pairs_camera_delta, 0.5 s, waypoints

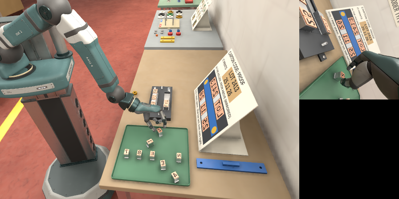R 41 121 827, 36 90 26, 93 -34 -12, 19, tips 15 23 124, 16 70 126, 6 44 74. Base. Camera 671, -5 -77 -63

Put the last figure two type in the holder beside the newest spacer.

position x=+0 y=+1 z=-2 rotation rx=+31.7 ry=+20.6 rz=+7.1 grip=-1 thumb thumb_x=+0 thumb_y=+0 thumb_z=+0 index index_x=+0 index_y=-1 index_z=+0 middle middle_x=+0 middle_y=+0 middle_z=+0 | base forward=+0 left=+0 turn_left=+0.0
